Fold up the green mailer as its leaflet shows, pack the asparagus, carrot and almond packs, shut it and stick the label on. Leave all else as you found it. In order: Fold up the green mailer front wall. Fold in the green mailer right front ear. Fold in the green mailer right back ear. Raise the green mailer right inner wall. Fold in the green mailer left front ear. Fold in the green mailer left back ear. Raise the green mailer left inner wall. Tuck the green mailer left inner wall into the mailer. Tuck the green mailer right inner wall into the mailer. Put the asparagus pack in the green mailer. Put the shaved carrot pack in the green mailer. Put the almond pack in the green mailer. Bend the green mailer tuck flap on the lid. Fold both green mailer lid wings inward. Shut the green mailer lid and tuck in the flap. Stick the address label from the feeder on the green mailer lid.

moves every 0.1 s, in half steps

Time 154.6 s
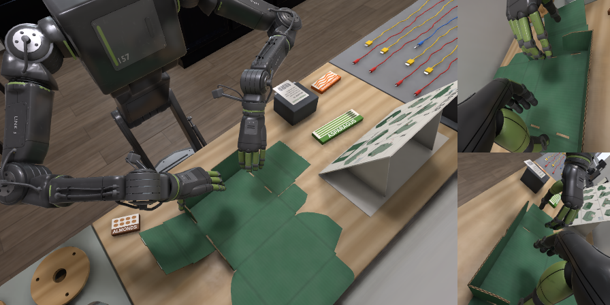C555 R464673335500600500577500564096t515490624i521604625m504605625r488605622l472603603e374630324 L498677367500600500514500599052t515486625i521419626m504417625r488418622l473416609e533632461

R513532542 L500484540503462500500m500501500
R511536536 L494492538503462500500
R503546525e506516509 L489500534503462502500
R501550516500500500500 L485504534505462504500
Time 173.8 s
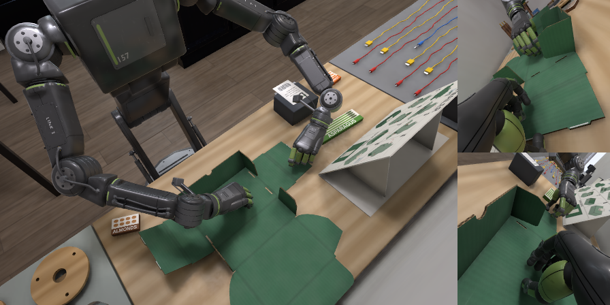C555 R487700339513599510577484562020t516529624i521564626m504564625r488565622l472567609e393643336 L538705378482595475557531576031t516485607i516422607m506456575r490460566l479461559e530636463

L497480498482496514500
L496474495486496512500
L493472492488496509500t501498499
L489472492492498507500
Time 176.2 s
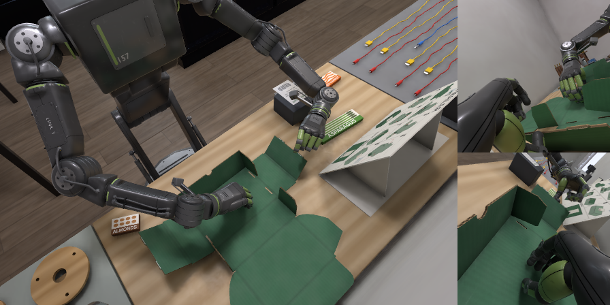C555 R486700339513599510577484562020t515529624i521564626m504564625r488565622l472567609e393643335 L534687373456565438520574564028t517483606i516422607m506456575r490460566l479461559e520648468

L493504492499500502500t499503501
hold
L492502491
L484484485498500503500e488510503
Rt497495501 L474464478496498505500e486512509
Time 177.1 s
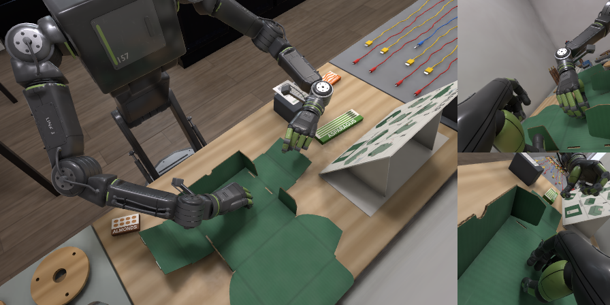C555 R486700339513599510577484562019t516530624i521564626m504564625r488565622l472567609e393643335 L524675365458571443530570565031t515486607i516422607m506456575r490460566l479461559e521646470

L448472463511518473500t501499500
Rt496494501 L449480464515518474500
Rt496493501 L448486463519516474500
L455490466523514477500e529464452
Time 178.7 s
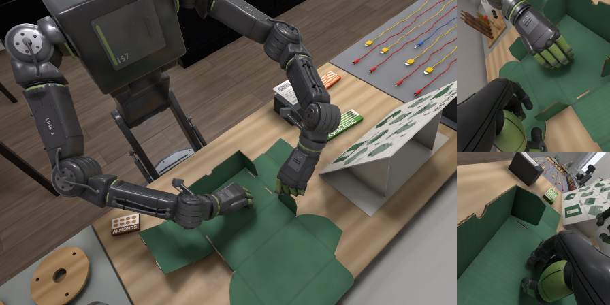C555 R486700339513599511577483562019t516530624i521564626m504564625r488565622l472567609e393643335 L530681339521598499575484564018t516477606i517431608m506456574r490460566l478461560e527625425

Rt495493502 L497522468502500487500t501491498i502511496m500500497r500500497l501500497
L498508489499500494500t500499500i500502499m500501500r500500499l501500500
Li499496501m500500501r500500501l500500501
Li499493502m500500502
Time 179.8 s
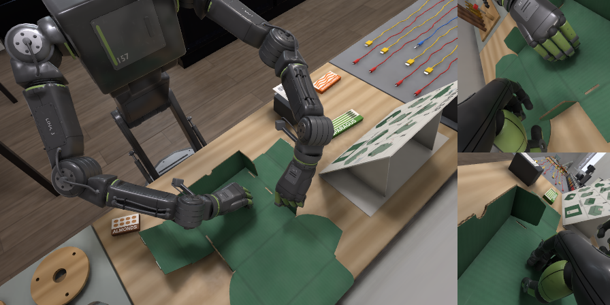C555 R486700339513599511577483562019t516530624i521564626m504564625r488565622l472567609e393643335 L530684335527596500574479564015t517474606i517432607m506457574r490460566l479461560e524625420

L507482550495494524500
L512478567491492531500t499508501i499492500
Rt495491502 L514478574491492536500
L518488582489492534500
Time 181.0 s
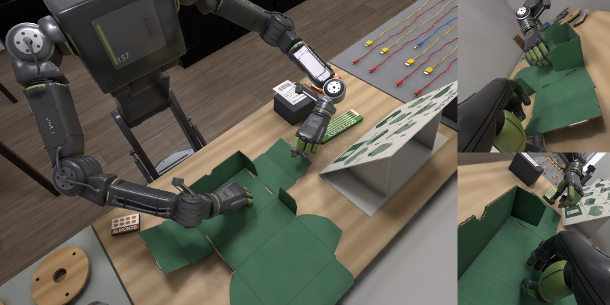C555 R487700339513599510577484562021t516529624i521564626m504564625r488565622l472567609e393643335 L539698379477592468554539574029t516484607i516422607m506457574r490460566l479461560e527640468

L484534485492498507500
L480514480494498505500
L477500480491496506500
L485480486486494509500
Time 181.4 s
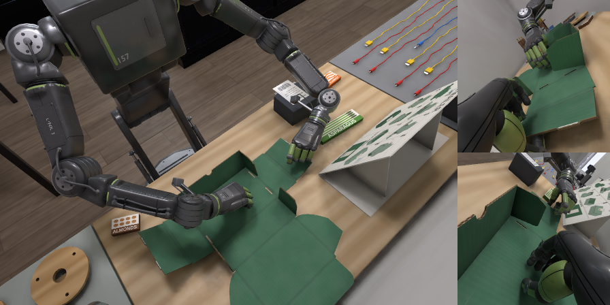C555 R487700339513599510577483562020t516529624i521564626m504564625r488565622l472567609e393643335 L535702375474588461550547572029t516484607i516422607m506457574r490460566l479461560e524644466

Rt496494501 L492466494482494514500
L492452494483492520500
L488444489483492522500
Rt496494502 L480438480487492520500t500500499
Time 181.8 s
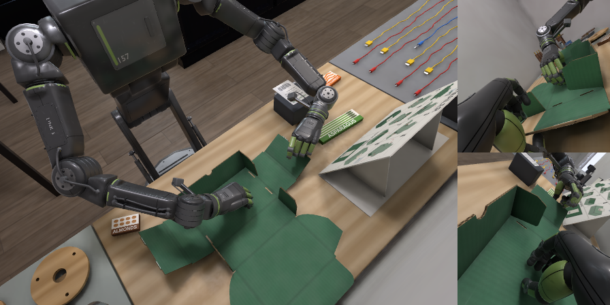C555 R487700339513599510577484562020t516529624i521564626m504564625r488565622l472567609e393643335 L532692373465578448539563568030t516484607i516422607m506457574r490460566l479461560e522646469

L468434473491494516500
L455436466495500506500e507488510
L444442458502506497500
L436454452508510486500t501501500
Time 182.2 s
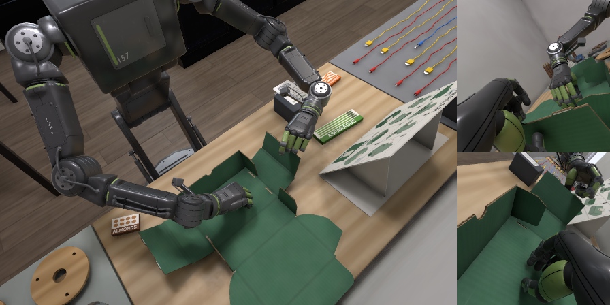C555 R487700339513599510577484562020t516530625i521564626m504564625r488565622l472567609e393643335 L523678365461574445535567566029t515484607i516422607m506457574r490460566l479461560e523644471

L433468449513514480500
L433480449517516478500
L441488455523516477500
L480488487525516477500t501500500
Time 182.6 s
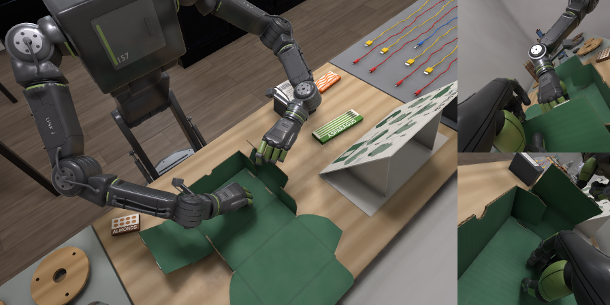C555 R486700339513599510577484562020t516530625i521564626m504564625r488565622l472567609e393643335 L509673355469586460553551568030t516484607i516422607m506457574r490460566l479461560e528639462

Rt496493501 L523482523524516478500
L555476549523518480500e533444503
L567474554523518477500i500505500
L563486520522512474500
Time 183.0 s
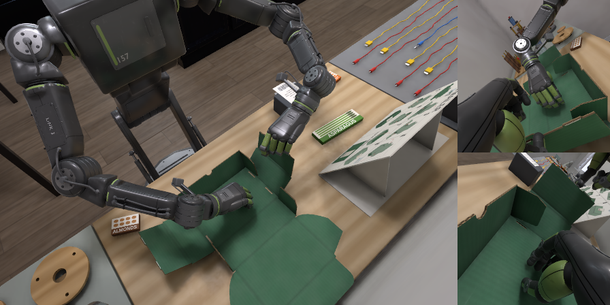C555 R487700339513599510577483562020t516530624i521564626m504564625r488565622l472567609e393643335 L519669364481596480569528567030t516484607i516423608m506457574r490460566l479461560e535627461

Rt496493501 L551504476519508472500i501505500
L534520433515506471500i501505500
L518532406513504470500i501505500
L508544400511504466500t500495499i501504499m500500499r500500499l500500499
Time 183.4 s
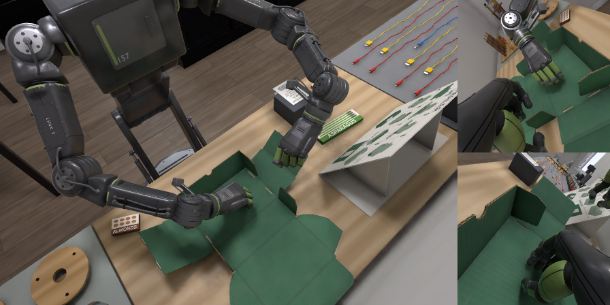C555 R487700339513599510577484562020t516529624i521564626m504564625r488565622l472567609e393643335 L528673353501600493575504566026t516484607i517430608m506457574r490460566l479461560e534624442

L503552407511502463500t500497499i500502500m500500501r500500499l501500500
L499552422510500467500t500495499r500499500
L497542438507500475500t500496500m500500501r500500501
L498524466502500484500
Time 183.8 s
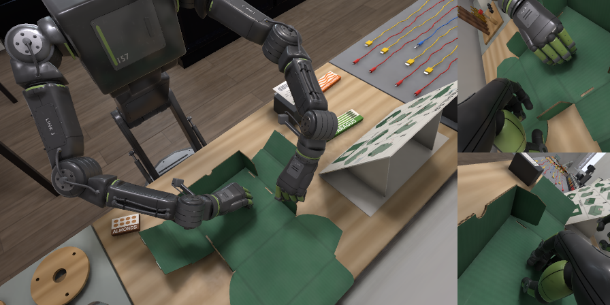C555 R486700339513599511577483562019t516530624i521564626m504564625r488565622l472567609e393643335 L530683336525597501574481564020t516479606i517432608m506457575r490460566l479461560e526623422

L500508490t501496500
Lt501495499i501505498m500500498r500500499l500500499
L500500500t501498500i499500500m500500499l499500500
Rt495493502 Lt500497499i500503499m500500499l500500499
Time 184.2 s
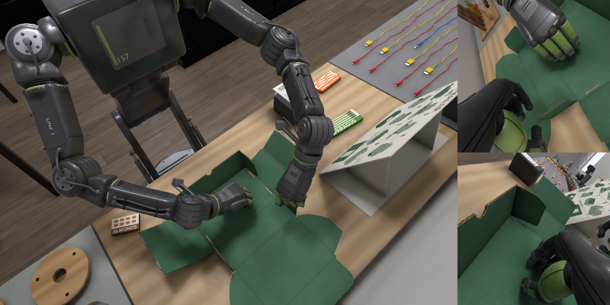C555 R487700339513599510577483562020t516530624i521564626m504564625r488565622l472567609e393643335 L530684335528596500574479564014t517474606i518434607m506457573r490460566l479461559e525623420

Lt500501501i500497501m500500501l500500501
L500502500i500498501
R496530505 L500520500t500501501
R498534503 L500540500
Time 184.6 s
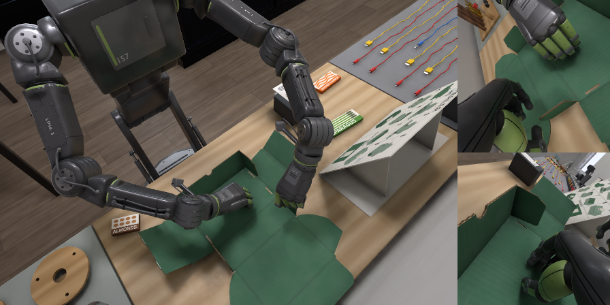C555 R486700339513599511577483562019t516530624i521564626m504564625r488565622l472567609e393643336 L530686335527596500574479564015t517475607i517432608m506457574r490460566l479461560e525624420

Rt495492501 L500548500
L501544498
L503526500l500500499
R495534506t494492502
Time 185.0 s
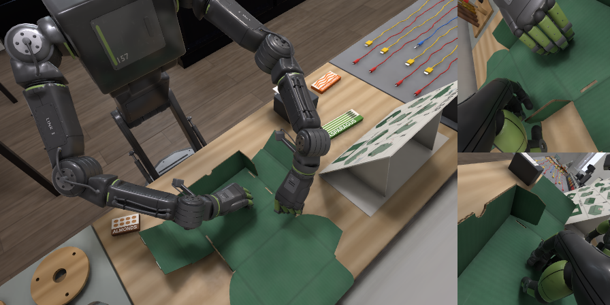C555 R487700338513599511577483562019t517530624i521564626m504564625r488565622l472567609e394643336 L530695335527596500574479564015t517474607i517431608m506457574r490460566l479461560e521628418

Rt493492502 L502500501
Lt500495500i500505500
hold
Li500505500
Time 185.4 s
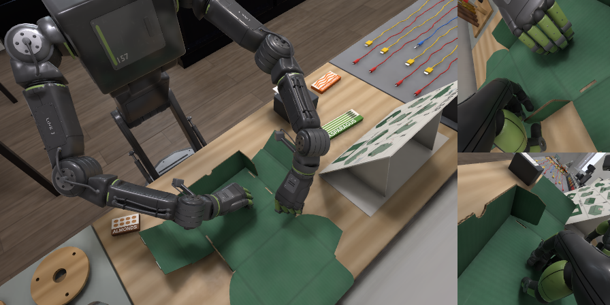C555 R487700339513599510577484562019t517530624i521564626m504564625r488565622l472567609e394643336 L530695335528596500574479564009t517471607i517435608m506457574r490460566l478461559e521628418

Li501505500
Rt493491502 Li501505500
Lt501499500i501505500
Lt500497500i500505500
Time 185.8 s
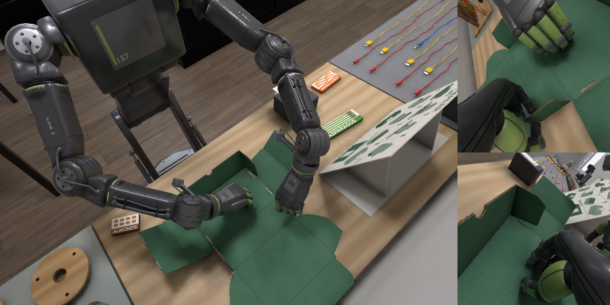C555 R487700339513599510577484562019t517530624i521564626m504564625r488565622l472567609e394643336 L530695335528596500574479564005t518469607i519441608m506457574r490460566l478461559e522628418

Lt500496500i500505500
Lt500496500i501505500
Lt500496500i501506500
Li501505499
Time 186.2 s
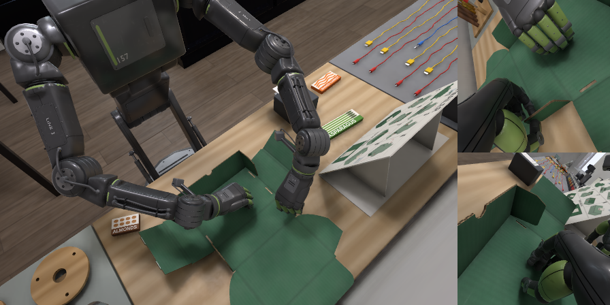C555 R487700339513599510577484562019t517530624i521564626m504564625r488565622l472567609e394643336 L530695335528596500574479564000t517464607i519447609m506457574r490460566l478461559e522628418

Rt492491502 Lt500497499
Lt500499498i500503498
Lt501494496i501507495m500500497r500500498l500500498
Lt501490493i502511492r500500497l501500497
Lt502489493i503512492m500500497
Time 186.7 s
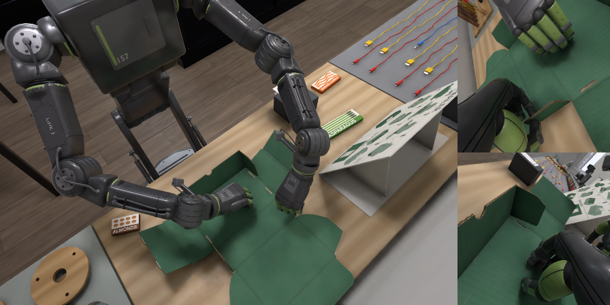C555 R487700339513599511577484562020t517530625i521564626m504564625r488565622l472567609e394643336 L529695335527596500574479564000t518464606i519448608m506457572r490460564l478461558e521628418

L502498501t502488493i503513492m500500497r500500497l501499497
L496490509498500499500t501488494m500500497r500500497e515494516
L488484519497500498500m500500497l500500498
Rt492490501 L481482526496502495500m500500497r500500497l500500498
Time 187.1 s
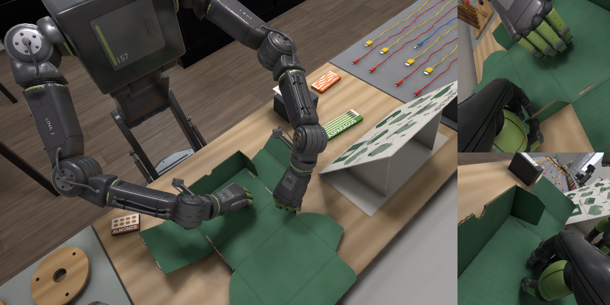C555 R487700339513599511577483562019t517530625i521564626m504564625r488565622l472567609e394643336 L528693336528596498574479564000t518463606i519448608m506457569r490460561l479460555e524627422

L477486530498502496500
L476490532497502498500m500500497r500499497l500499498
Rt492490501 L476494532497500498500
L475500533498500496500m500500497l500499498
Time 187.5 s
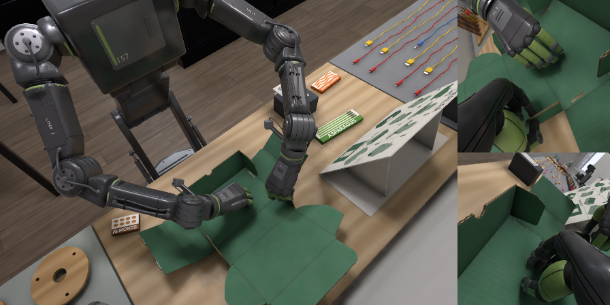C555 R487700339513599511577483562019t517530624i521564626m504564625r488565622l472567609e394643336 L523690341531595494574480564000t517464607i519448608m507456565r490459558l479459552e528628430

L475504536498502496500t502488492m500499498r499499499
L475508536498502496500
L476512535498500496500
L477516533498500496500m500499499r500498499l500499500
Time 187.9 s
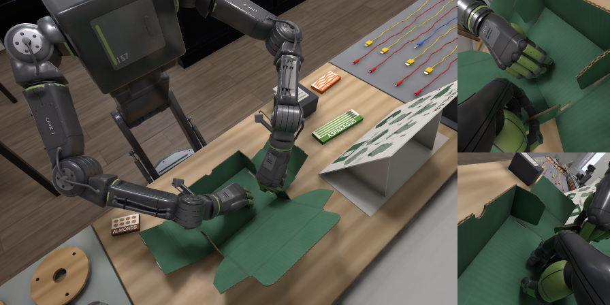C555 R487700339513599511577483562020t517530624i521564626m504564625r488565622l472567609e394643336 L518690347534594491574479564000t517464607i519449607m507456563r490459557l478459551e531629438

L477520533498502496500
L479526531
L483530530498500499500
L485534526498500496500i502511494
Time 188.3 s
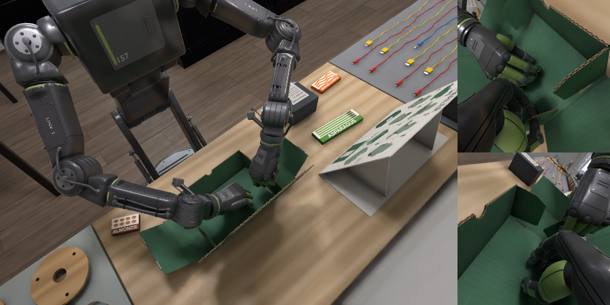C555 R487700339513599510577483562020t516530624i521564626m504564625r488565622l472567609e394643336 L513693353536593488574480564000t518464606i519449607m507455563r490457556l478458551e531631444

L487534523498500496500
L495526514
hold
hold
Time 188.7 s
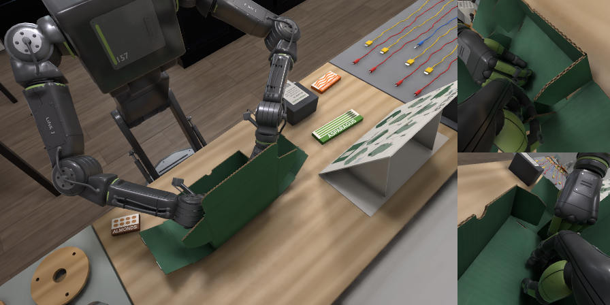C555 R487700339513599510577483562020t516530624i521564626m504564625r488565622l472567609e394643336 L511696356538592486574480564000t518464606i520449607m507455563r490457556l478458551e531633446

R486504495500500500500
R477474487497500498500 L503510502
R469450479486504492500t497491501 L502510504503500500500i501509496
R460442480474506488500t503503500
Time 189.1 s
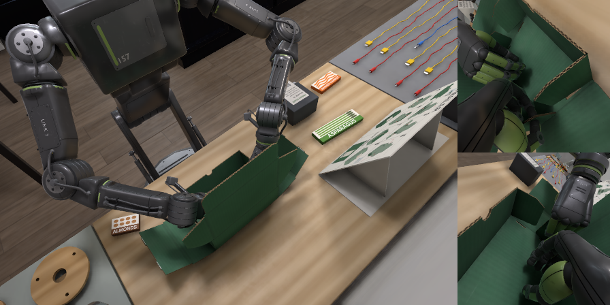C555 R483695336515599505577486562028t509521625i521564626m504564625r488565622l472567609e387641333 L512697355537592486574480564000t518465606i520450606m507455563r490457556l478458551e531633447

R456448482470506487500t505507499
R459454481470504487500t505508499
R462458481467504487500
R462460481467506487500
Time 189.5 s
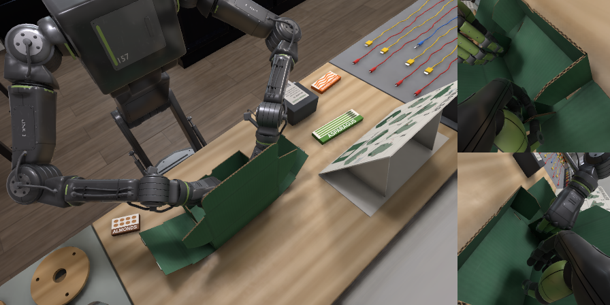C555 R474684330524595480579493561021t514528624i521564626m504564625r488565622l472567609e371637329 L512697356537592486574480564000t518465606i520450606m507455563r490457556l478458551e531633447

R460472480467504487500
R459484479467502487500
R457496477467502487500
R460506477467502487500
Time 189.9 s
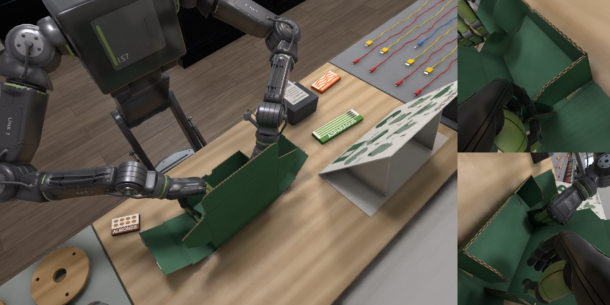C555 R465680325532584456580501560021t515529624i521564626m504564625r488565622l472567609e357635330 L512697356537592486574480564000t518465606i520450606m507455563r490457556l478458551e531632447

R469528479468502486500
R479548484469500484500 Lt501486492
R489562492475500486500
R498566496483500490500
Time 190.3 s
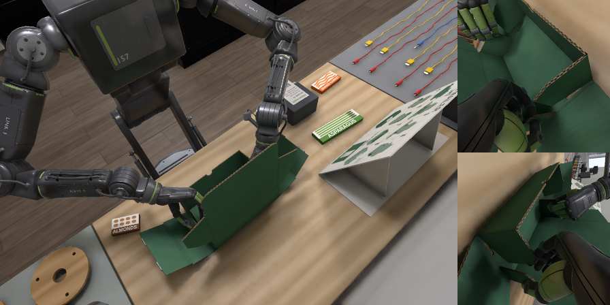C555 R460689320540568439581505559021t515529624i521564626m504564625r488565622l472567609e349640337 L512697356537592486574479564000t518465606i520450606m507455563r490457556l478458551e531633447

R505554496490500493500
R510536490
R515522484
R519516479
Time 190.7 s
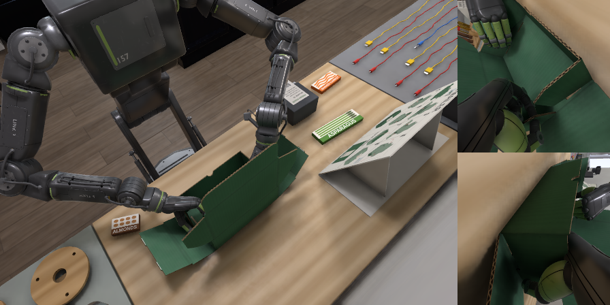C555 R462697317542564436581505559021t515529624i521564626m504564625r488565622l472567609e351644339 L512697356537592486574480564000t518465606i520450606m507455563r490457556l478458551e531633446

R518516476
R517516478
R510512487
Ri500494500m500495500r500494500l500494500
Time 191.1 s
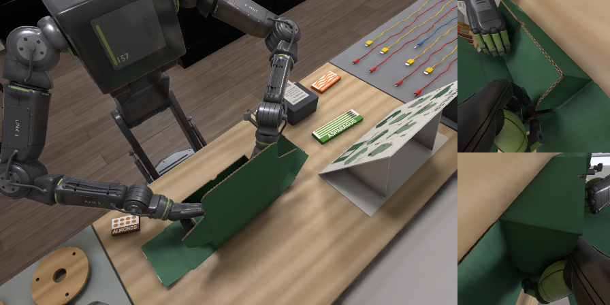C555 R466699314542565437581505559021t515529624i521564626m504564625r488565622l472567609e356643336 L511697356537592486574480564000t518465606i520450606m507455563r490457556l478458551e531633446

R500506497 Li500508497
Ri500494500m500495500r500494500l500494500
Ri500494500m500495500r500494500l500494500
Ri500494500m500495500r500494500l500494500
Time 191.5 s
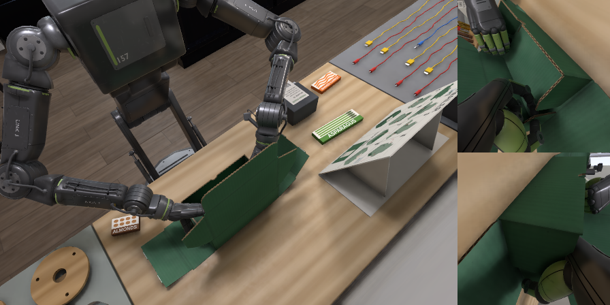C555 R466699313542565437581505559014t515529624i521558626m504558625r488558622l472560610e356643336 L512697355537592486574480564000t518465606i523449607m507455563r490457556l478458551e531633446

Ri500493500m500495500r500494500l500494500
Rm500495500r500495499l500495500
Rt500502500i500498499m501500500r500495500l500494500
Rt501508498i500496498m500500499 Li498509495
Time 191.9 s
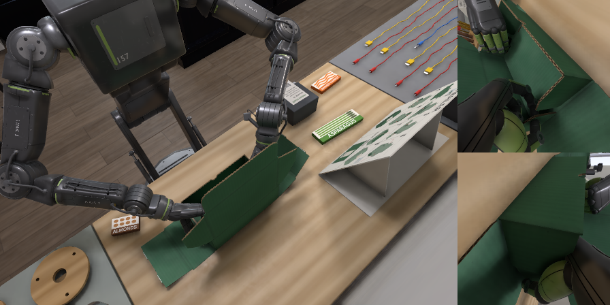C555 R466699313542565437581505559008t515529624i521551626m504553625r488551622l472553610e356643336 L512697355537592486574480564000t518465606i523449608m507455563r490457556l478458551e531633446

Rt501515496i499493497m500499499r500497500
Rt502520493i499493496m500496498r500496498
Rt502518494i499495497 Lt502486492i500509496
Ri500495497r501496498
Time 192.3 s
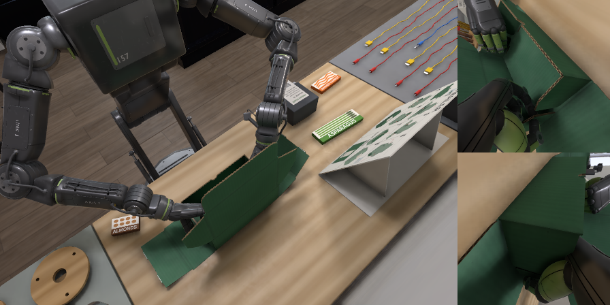C555 R466699314542565437581505559000t515534623i520546624m504551623r487549622l472550610e356643336 L511697356537592487574480564000t517464606i520449607m507455563r490457556l478458551e531633447

Rt502516495i500495497
Ri500495497
Ri500495497
hold
Lt502493496i501505498
Lt499500500i500501500
Lt500502500i500498500
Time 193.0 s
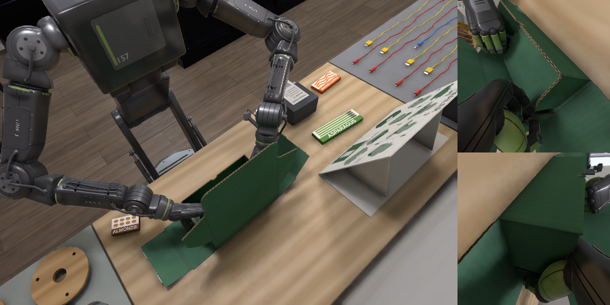C555 R466699313542565437581505559000t515534623i521546624m504550623r488549622l472550610e356643336 L511697356537592487574479564000t517465606i519449607m507455563r490457556l478458551e531633447

Lt500504501i499496500
Lt500511500i498486500m500500502r500501502l500501501
Lt500509499m500503505r500503503l501502505
Lt500506500m500501507r500501505l500501503
